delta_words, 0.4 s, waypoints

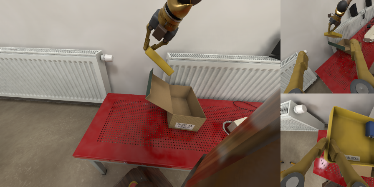R 35 94 423, -39 74 55, 82 55 -17, 2. L -254 -6 128, 70 7 71, 71 7 -70, 100. Head -40 38. Camera 456, 1 62 78, 100 -1 0

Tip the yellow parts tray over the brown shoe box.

R right 92 down 68 near 16 tipnear 2 ccw 3 tipleft 13 close 2 L right 0 tipaway 0 E499500
